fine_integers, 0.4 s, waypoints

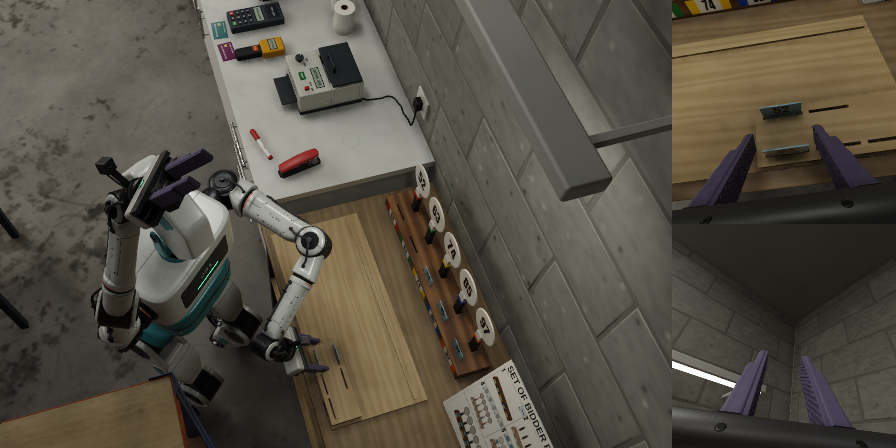R 314 -107 1121, 63 13 77, 21 -98 0, 42. L 480 33 66, 40 43 -81, 73 -69 0, 76. Base. Camera 765 -546 2058, -20 44 -88, 87 48 4
31359,-10733,112111,-10068,-1067,-27662,4234,47963,3347,6585,-25457,-10973,-8296,7574,0,0,0

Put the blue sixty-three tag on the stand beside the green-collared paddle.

31364,-10720,112113,-10064,-1068,-27664,4234,47994,3359,5088,-25449,-10977,-8294,3574,-1,-4,-3
